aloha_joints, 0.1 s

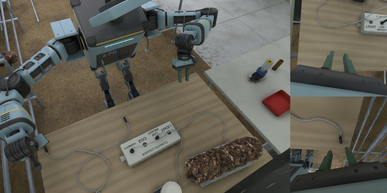R joints 117 62 -88 66 -88 115 -11, 470 -539 935, -41 2 -91, 24 -96 -13, 40. L joints 134 59 -92 127 82 -81 -121, 484 232 1019, 42 -7 -91, -17 -98 0, 30. Torso joints 392. Base. Camera 929 -266 1768, -48 29 -83, 46 89 3
[2.336, 1.026, -1.600, 2.211, 1.437, -1.420, -2.111, 0.27, 2.039, 1.087, -1.530, 1.149, -1.534, 2.010, -0.200, 0.36, 0.392, 0.000, 0.000, 0.000]

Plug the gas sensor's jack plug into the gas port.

[2.333, 1.027, -1.602, 2.212, 1.435, -1.418, -2.110, 0.27, 2.073, 1.030, -1.672, 1.094, -1.553, 2.003, -0.157, 0.36, 0.392, 0.000, 0.000, 0.000]
